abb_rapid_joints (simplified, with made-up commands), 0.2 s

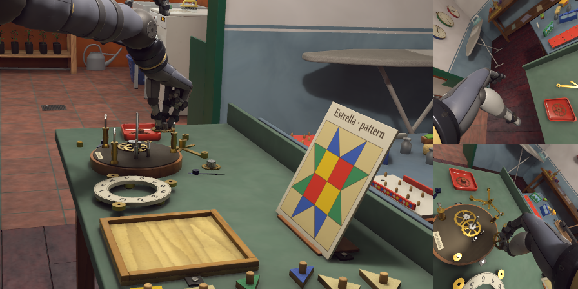R joints 57 87 -71 111 81 -41 6, 478 -391 918, -1 2 -100, 94 35 0, 9, tips 15 34 125, 24 58 127, 6 59 125, -10 43 56, -22 42 51. L joints 84 6 -61 77 43 -98 57, 630 -25 1110, 0 0 -100, -100 0 0, 96, tips 15 12 123, 21 -106 124, 4 -106 125, -13 -107 122, -28 -104 102. Torso joints 695. Base. Camera -137 -1465 1230, 55 79 -28, 83 -56 5
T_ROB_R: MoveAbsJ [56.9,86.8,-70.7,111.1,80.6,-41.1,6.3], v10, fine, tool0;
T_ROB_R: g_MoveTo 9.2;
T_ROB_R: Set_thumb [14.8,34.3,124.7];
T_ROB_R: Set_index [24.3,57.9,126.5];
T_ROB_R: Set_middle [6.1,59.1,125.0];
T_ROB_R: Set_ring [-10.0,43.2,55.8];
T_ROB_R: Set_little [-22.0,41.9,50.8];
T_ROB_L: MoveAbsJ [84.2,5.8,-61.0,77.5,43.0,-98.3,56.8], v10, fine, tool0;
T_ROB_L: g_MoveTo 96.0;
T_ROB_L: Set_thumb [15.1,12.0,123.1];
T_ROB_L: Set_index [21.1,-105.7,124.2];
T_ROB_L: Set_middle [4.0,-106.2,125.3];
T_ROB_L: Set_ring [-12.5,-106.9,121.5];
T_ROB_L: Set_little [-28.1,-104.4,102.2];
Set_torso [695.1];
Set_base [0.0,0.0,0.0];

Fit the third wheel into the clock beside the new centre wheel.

T_ROB_R: MoveAbsJ [59.1,84.2,-67.7,110.7,95.6,-47.2,-15.3], v300, fine, tool0;
T_ROB_R: g_MoveTo 0.0;
T_ROB_R: Set_thumb [17.9,51.2,118.8];
T_ROB_R: Set_index [21.9,47.6,123.2];
T_ROB_R: Set_middle [6.0,52.1,122.1];
T_ROB_R: Set_ring [-9.8,43.5,55.4];
T_ROB_R: Set_little [-21.6,41.9,50.8];
Set_base [0.1,0.0,0.0];
